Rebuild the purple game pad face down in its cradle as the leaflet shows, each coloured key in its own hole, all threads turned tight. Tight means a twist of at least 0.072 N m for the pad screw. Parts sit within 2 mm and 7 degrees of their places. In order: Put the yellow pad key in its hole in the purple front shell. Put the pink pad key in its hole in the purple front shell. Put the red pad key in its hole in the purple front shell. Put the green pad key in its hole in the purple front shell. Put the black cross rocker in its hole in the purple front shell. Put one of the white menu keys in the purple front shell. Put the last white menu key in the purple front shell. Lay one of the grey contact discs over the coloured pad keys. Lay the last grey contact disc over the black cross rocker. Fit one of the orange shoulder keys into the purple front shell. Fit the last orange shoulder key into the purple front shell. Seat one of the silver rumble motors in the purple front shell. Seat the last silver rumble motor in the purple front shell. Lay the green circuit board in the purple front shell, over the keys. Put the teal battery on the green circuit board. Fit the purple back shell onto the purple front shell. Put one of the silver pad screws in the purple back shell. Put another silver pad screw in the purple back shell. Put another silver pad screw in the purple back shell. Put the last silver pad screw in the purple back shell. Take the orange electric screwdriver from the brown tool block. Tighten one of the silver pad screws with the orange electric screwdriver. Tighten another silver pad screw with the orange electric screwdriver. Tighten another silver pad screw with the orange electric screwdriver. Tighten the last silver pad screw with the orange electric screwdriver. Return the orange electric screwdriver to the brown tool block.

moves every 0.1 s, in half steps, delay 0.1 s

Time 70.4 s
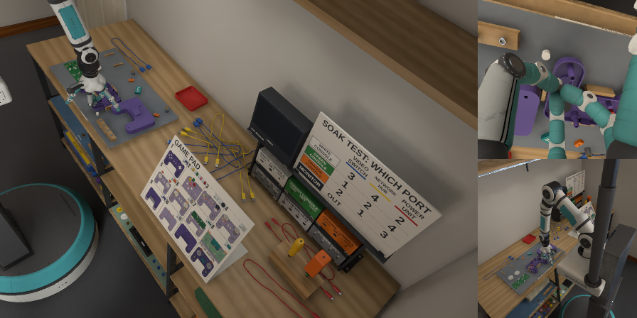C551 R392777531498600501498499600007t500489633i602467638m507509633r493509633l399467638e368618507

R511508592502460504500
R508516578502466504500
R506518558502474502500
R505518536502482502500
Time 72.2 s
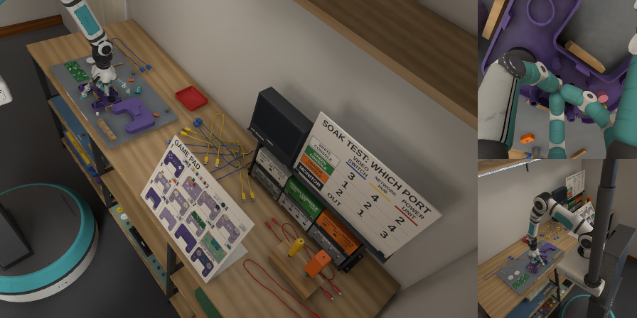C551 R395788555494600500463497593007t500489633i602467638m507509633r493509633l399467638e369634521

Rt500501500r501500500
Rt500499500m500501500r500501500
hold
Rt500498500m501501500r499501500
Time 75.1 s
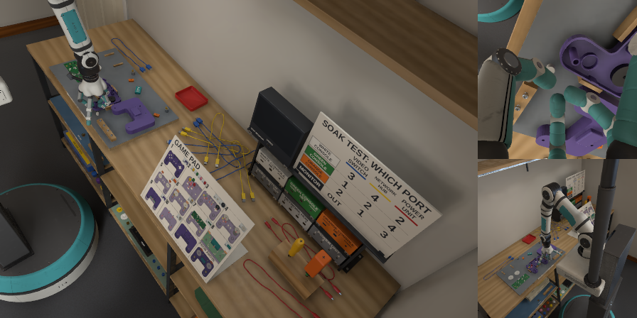C551 R393781525500600500597500522016t500484633i611464631m509513633r491513633l387464629e371620507

R500498490500514500500
hold
hold
R498512498
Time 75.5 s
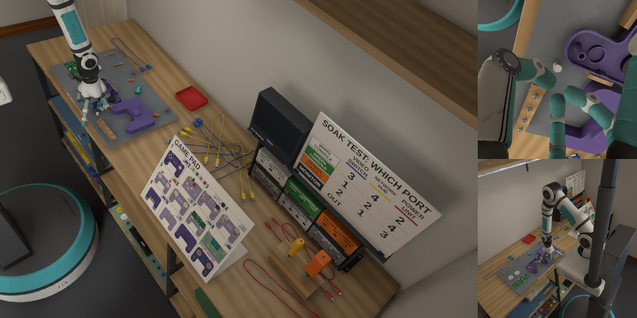C551 R393781524500600500599500516016t500484633i611464631m509513633r491513633l387464629e371620506

R498526498
R500534498
R500538498
R498530498
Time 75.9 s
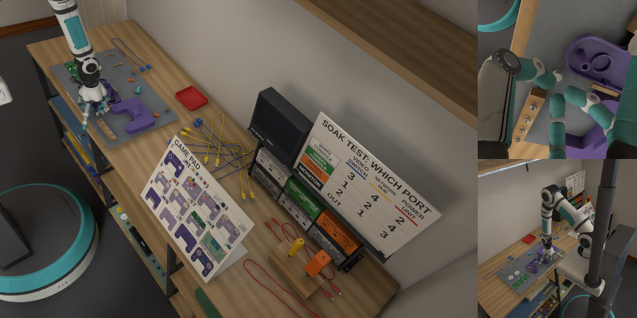C551 R393788524500600500599500516016t500484633i611464631m509513633r491513633l387464629e375626509

R500518498
hold
R498500498
Rt500502500i501500499m499498500r501498500
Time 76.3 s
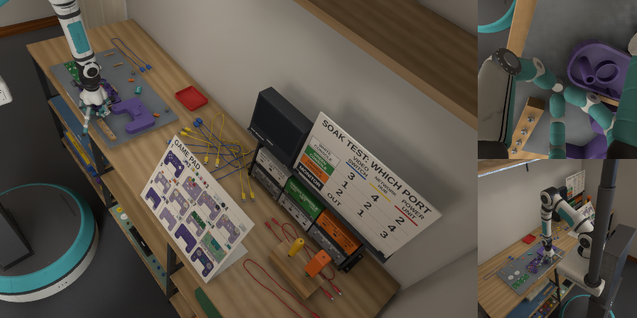C551 R393791524500600500599500516016t500484633i611464631m509513633r491513633l387464629e376629510

Rt500505500m497495500r503495500
Rt500505500
Rt500505500i502499498m497495499r503495499
Rt500501500
Rt500502498i501500498m498498497r502498497l502500502
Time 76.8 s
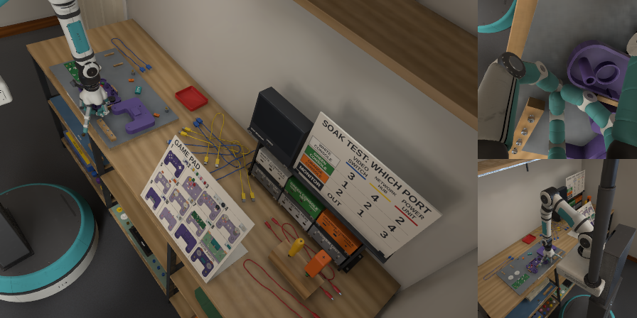C551 R393791524500600500599500516007t500489633i611464631m507509634r493509634l387464629e375628510

Ri499501501m498499498l504501503
Ri497501502r502499498l505501505
R500500498i498500501l506502505
Ri499500500l505502504
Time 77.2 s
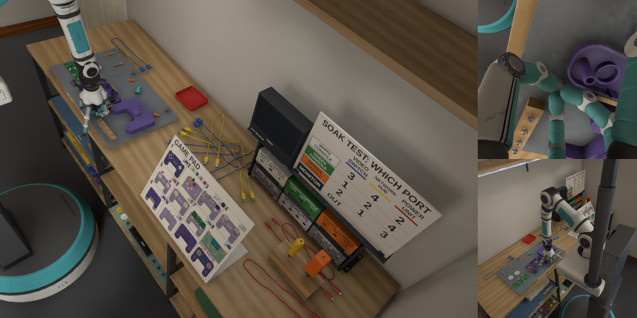C551 R392791524500600500599500516007t500489633i607465635m507508633r493508633l391464632e376628510

hold
R500498498i503499498l504501503
R500486498
R500470500500502500500
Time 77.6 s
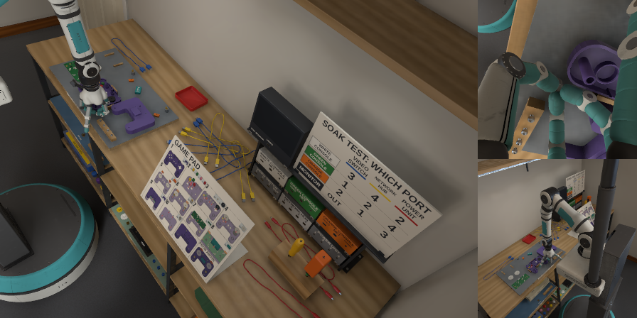C551 R393790524500600500599500516007t500489632i603466637m507508633r493508633l396466637e375628510

R500450512500516498500
R497438530498532498500
R496448560498542498500
R496466586498548498500
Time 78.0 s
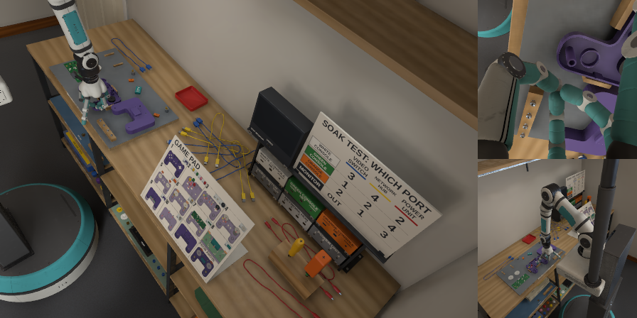C551 R392781527501600499600499504007t500489632i605466636m507508633r493508633l398466638e370620509

R495484598498550498500
R495500598498550496500
R496512584498544498500
R496518566498536498500
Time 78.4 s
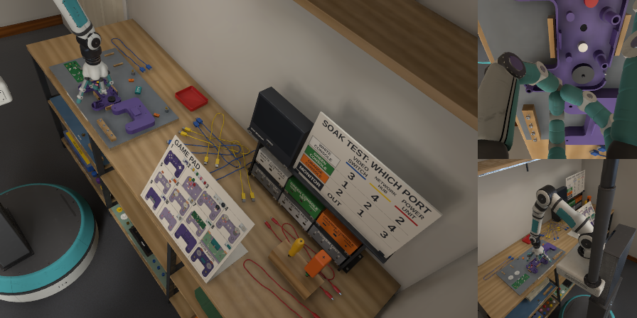C551 R392777548503600496594496467006t500489632i605466636m507508633r493508633l398466638e362622517

R499518544498528498500
R499518524500518500500
R500514508502508500500
R498510500
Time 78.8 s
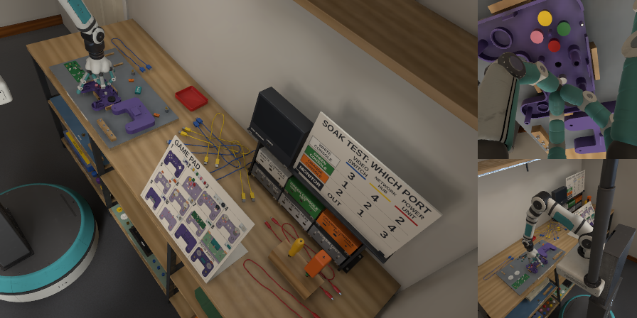C551 R391782559503600494584495447006t500489632i605466636m507508633r493508633l398466638e361629524

hold
R500502498
hold
hold
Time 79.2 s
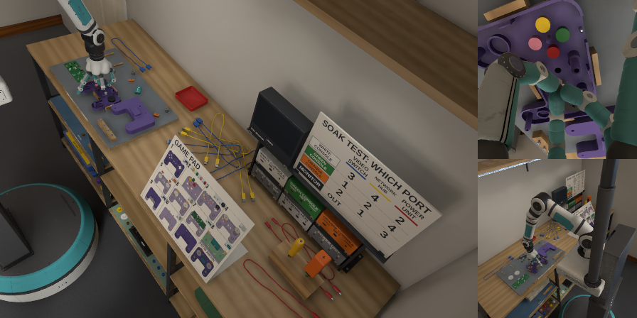C551 R391783559503600494584495446006t500489632i605466636m507508633r493508633l398466638e362630525

Rm499498499r503500499
hold
R500500498r502498498
R500506498
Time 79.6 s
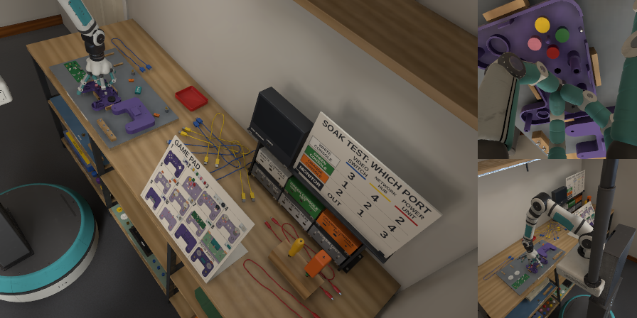C551 R391783560503600494584495446007t500489632i605466636m508508633r494509633l398466638e362630525

R500512498
R500518498
R500520498
R500514498
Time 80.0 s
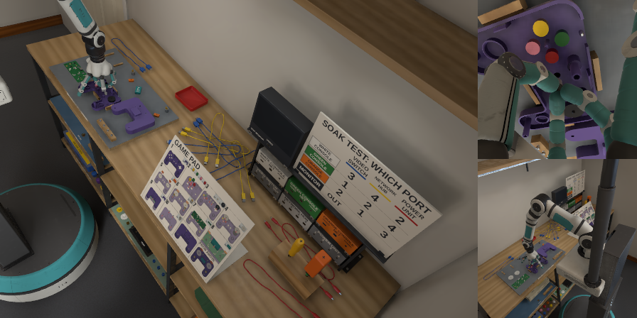C551 R391786560503600494584495446006t500489632i605466636m507508633r493509633l398466638e362633526

R500508496m499499499r501499499
Rt500501500i501500500
Rt500499500m500501500r500501500
hold
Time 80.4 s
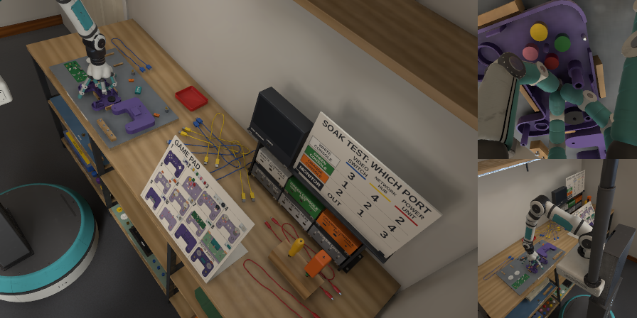C551 R391789559503600494584495446007t500489633i605466636m508508633r493509633l398466638e363635527

Rt500498500i500500501m501501500r499501500
Rt500497500i503499497m502503500r498503500l495499496
Ri505498496l492498494
Rm501503500l492498493
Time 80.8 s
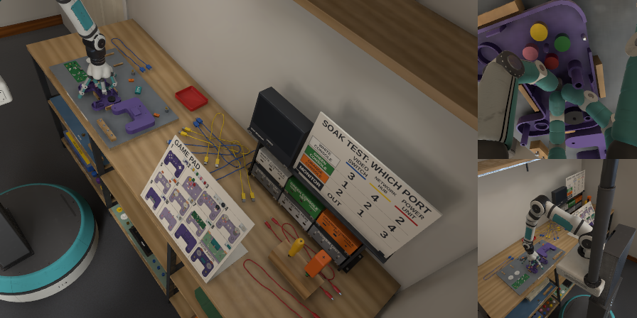C551 R391789560503600494584495446010t500487633i607465635m508509633r492510633l397466637e363634527

Ri504499497l494498495
Ri504499497l496499497
Ri504499496m499500499
Ri503499497
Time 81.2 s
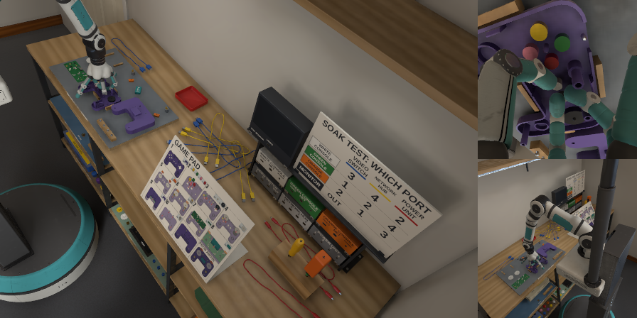C551 R391789560503600494584495446014t500485633i610464632m509512633r491512633l387464630e363634527

Ri503499497
R500496498l499499499
R500486498
R498476500500502500500t500498500i503499497m501501500r499501500
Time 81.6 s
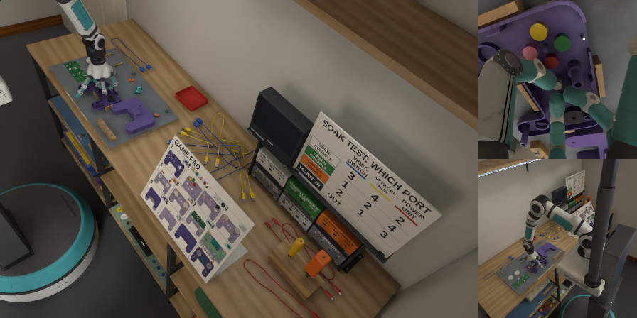C551 R391788560503600495584495446014t500485633i611464631m509512632r491512633l388464630e363634526

R494468508500514500500t500495500m503504500r497504500
R489464520502526500500t500492500m505507500r495507500
R483468536502536500500t500490500m507509500r494509500
R479476545502542502500t500489500m507510500r493510500
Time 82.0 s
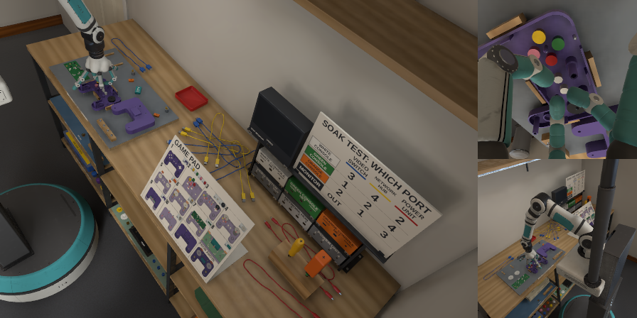C551 R389781563502600495576495435025t500479633i612464630m512516632r488516633l387463629e360630525

R477486551502544502500t500490501m506509501r494509501
R477492553502544500500
R477496553504544500500
R477498553504546500500
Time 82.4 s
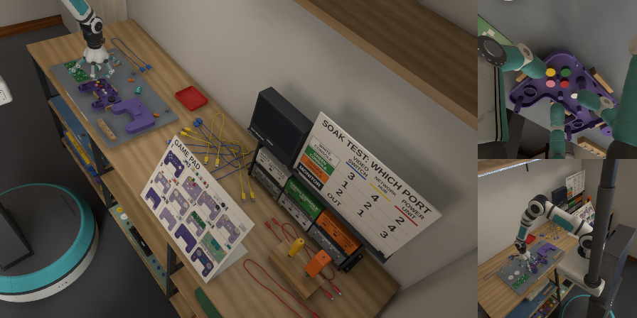C551 R384779577500600496546497411049t500468633i612464630m519526633r481526634l387463629e355631530

R475500551504546500500
R477500553504544500500
R477500553502542498500
R477502549502542498500
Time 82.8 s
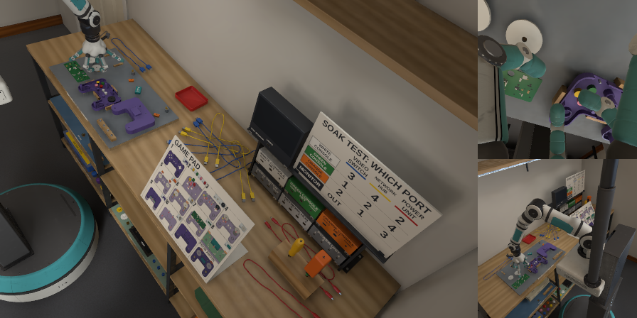C551 R379779588499600498517498401049t500467634i612464630m519526633r481526634l387463629e352635533

R479504543504538500500
R483506534502530500500
R489504524502522500500
R492504514502514500500
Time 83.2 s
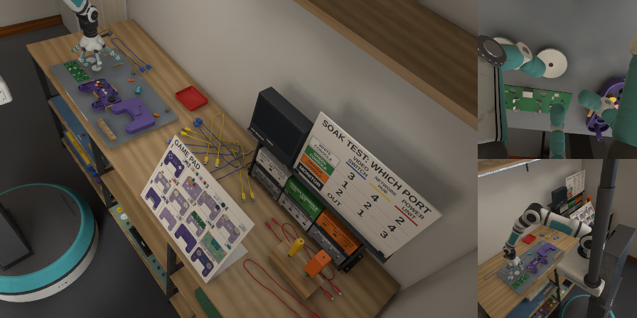C551 R374781598499600499488499401049t500467634i612464630m519526633r481526634l387463629e349640538

R496502506502508500500
hold
hold
hold
R500510498
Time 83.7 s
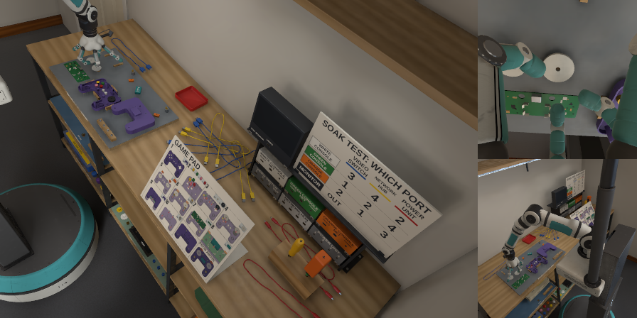C551 R374782599499600500485500401049t500467634i612464630m519526633r481526634l387463629e348641538

R500524496500498498500
R500534496
R500534498
R500528496
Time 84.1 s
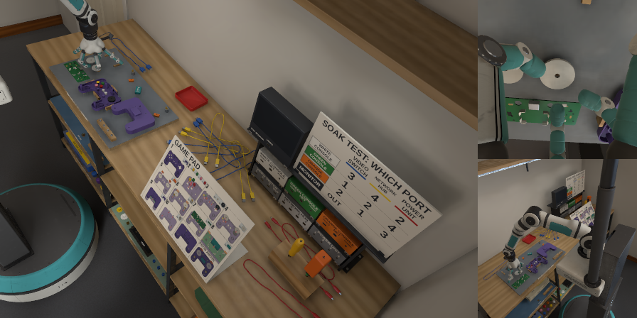C551 R374788599500600500486500401049t500467634i612464630m519526633r481526634l387463629e349646540

R500518496
hold
hold
Rt500502499i501500499m499498500r501499499
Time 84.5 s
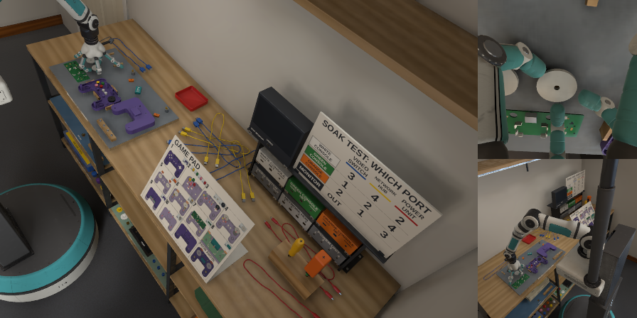C551 R374791599500600500486500401049t500467634i612464630m519526633r481526634l387463629e349648541

R500498498t500505499m497496500r503496499
hold
Rm497496500r502496500
Rm497495500r503496500
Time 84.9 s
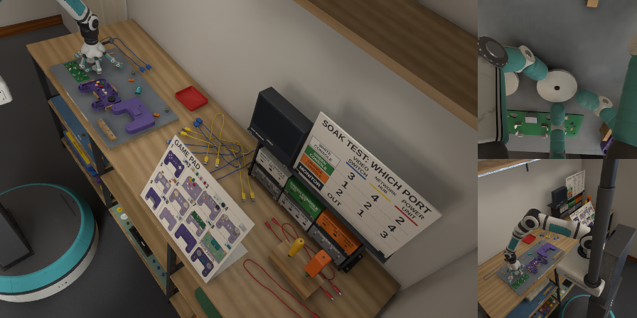C551 R374791599500600500486500401041t500472633i611464631m516523633r483523633l387463629e349648541

Rm497495500r503496500
Rt500503500m499498500r502498500
Rt500503499i501499498m499499498r501499499l501501501
Rt500504498i499500501l503501503
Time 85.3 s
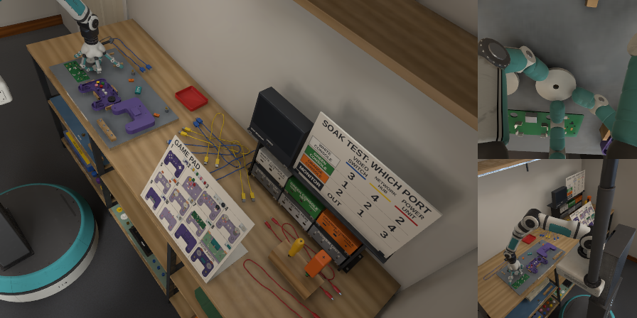C551 R374791599500600500486500401037t500472633i611464631m515520634r485521633l387463629e349648541

Ri498500501l504502504
Ri499501501l504501504
Ri499501501r501498498
Ri496502503
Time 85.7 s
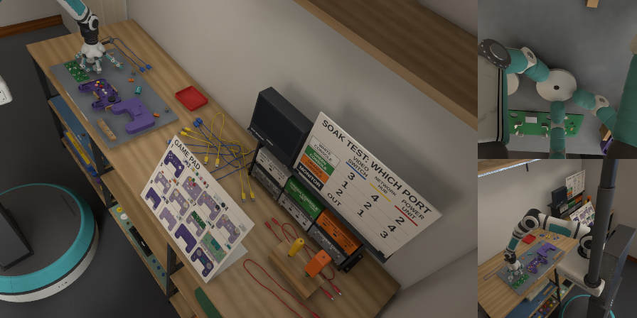C551 R374791599500600500486500401037t500473633i608465634m515521633r485522633l391465633e349648541

R500496498
R500488498i497501502l502501501
R500476496i497501502
R504460484l502501502
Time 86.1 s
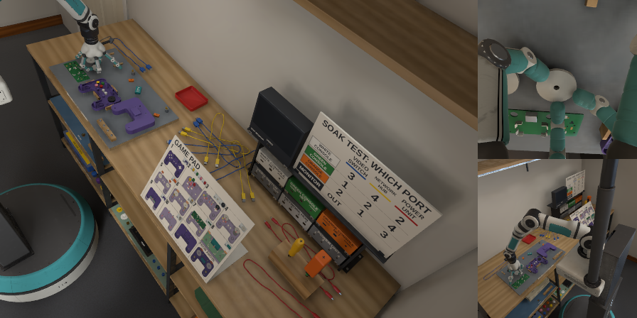C551 R374790599500600500486500401037t500473633i604467636m515521633r485522633l393465634e349648540

R511452466l504501503
R520458445
R526474425r500498499l501500501
R528486417l501500500
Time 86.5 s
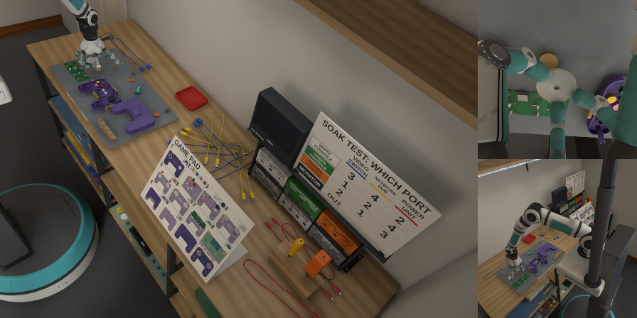C551 R377781590500600500486500401037t500473633i602467638m515521633r485522633l398467638e352635534

R528494417
R524498429m500498500r501498499l499500499
R520498443l500501500
R513498458
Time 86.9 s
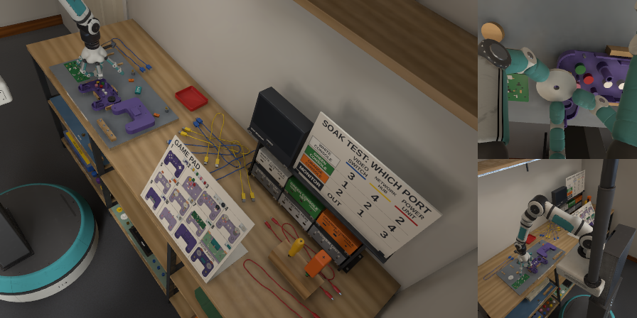C551 R383780575500600500486500401037t500473633i602467638m515521633r484521633l398467638e356630529

R509500472
R504504486
R500506494
R500504498
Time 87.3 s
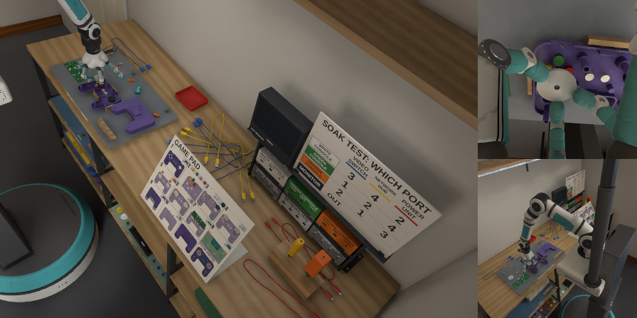C551 R385781569500600500486500401037t500473633i602467638m515521633r484521633l398467638e358629527

R500502498
hold
hold
hold
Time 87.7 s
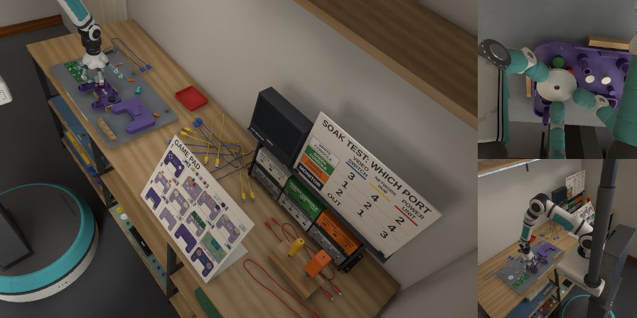C551 R385782569500600500486500401037t500473633i602467638m515521633r484521633l398467638e358630527

R500504496
R500512494
R500518494
R500520496
R500518498
